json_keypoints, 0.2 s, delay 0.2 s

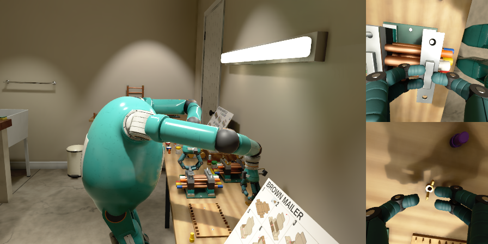R 515 -234 34, -1 0 -100, 12 -99 0, 22, tips 0 -20 129, 12 19 130, -12 19 130. L 283 -46 115, -3 -2 -100, -100 8 3, 9, tips 0 15 129, 12 -10 130, -12 -12 129. Base. Camera -98 -1307 607, 25 95 -19, 97 -25 3
{"right": {"points": [515.7, -234.2, 154.4, 512.5, -213.5, 34.3, 517.5, -255.3, 34.4], "thumb": [0.0, -20.3, 129.2], "index": [11.5, 19.0, 130.3], "middle": [-11.5, 18.8, 130.3]}, "left": {"points": [286.6, -43.6, 234.8, 268.5, -44.8, 115.3, 297.6, -47.3, 114.4], "thumb": [0.0, 15.2, 129.3], "index": [11.5, -10.2, 130.4], "middle": [-11.5, -11.9, 129.1]}, "base": [0.0, 0.0, 0.000]}

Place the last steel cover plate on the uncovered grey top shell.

{"right": {"points": [515.6, -234.1, 154.4, 512.5, -213.7, 34.4, 517.5, -255.0, 34.5], "thumb": [0.0, -19.4, 128.7], "index": [11.5, 18.5, 130.4], "middle": [-11.5, 18.5, 130.4]}, "left": {"points": [286.2, -43.1, 227.0, 272.5, -44.7, 107.4, 292.5, -46.3, 106.8], "thumb": [0.0, 7.9, 125.9], "index": [11.5, -1.1, 125.0], "middle": [-11.5, -6.5, 126.2]}, "base": [-0.1, -0.1, 0.000]}
